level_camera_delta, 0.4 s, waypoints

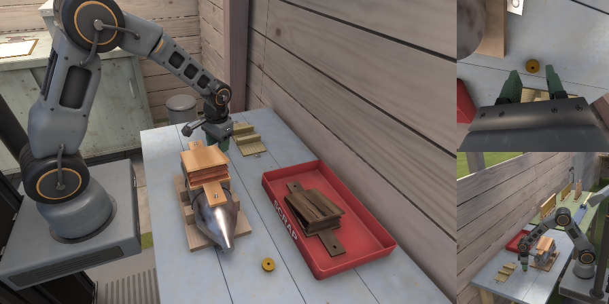R -39 510 643, 0 100 0, -69 0 73, 44. Camera 564, -1 64 77, 100 1 0

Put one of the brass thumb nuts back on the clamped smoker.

R501532500
